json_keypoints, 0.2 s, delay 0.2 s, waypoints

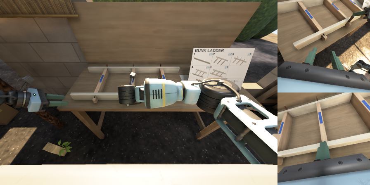R 577 47 107, 73 0 -69, 0 -100 0, 0. L 476 394 144, 49 -51 -71, -71 -70 1, 46. Base. Head 0 48. Camera 182 0 531, 67 0 -74, 0 -100 0
{"right": {"points": [489.9, 46.7, 189.7, 577.1, 56.9, 107.3, 577.1, 36.9, 107.2]}, "left": {"points": [416.9, 454.6, 229.4, 452.5, 370.8, 144.6, 499.3, 416.9, 144.1]}, "base": [0.0, 0.0, 0.000], "head": [-0.002, 0.839]}

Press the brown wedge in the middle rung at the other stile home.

{"right": {"points": [492.6, 46.3, 164.4, 579.3, 56.2, 81.4, 579.4, 35.8, 81.6]}, "left": {"points": [416.5, 455.2, 228.2, 453.6, 371.7, 143.8, 499.9, 418.2, 143.7]}, "base": [0.5, 0.0, 0.000], "head": [-0.003, 0.839]}
